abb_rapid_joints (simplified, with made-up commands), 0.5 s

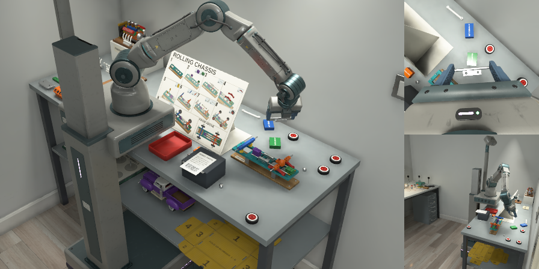R joints 55 49 -16 83 44 70 44, 395 -461 161, 36 36 -86, 72 -69 1, 83. Torso joints 579. Base. Camera -931 -1278 1134, 61 56 -57, 68 -74 0
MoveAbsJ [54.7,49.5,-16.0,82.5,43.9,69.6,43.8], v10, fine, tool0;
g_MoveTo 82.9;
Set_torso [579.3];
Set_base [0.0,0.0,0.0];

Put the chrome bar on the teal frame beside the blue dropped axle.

MoveAbsJ [58.1,48.6,-13.1,94.0,27.3,75.6,13.3], v300, fine, tool0;
g_MoveTo 76.8;
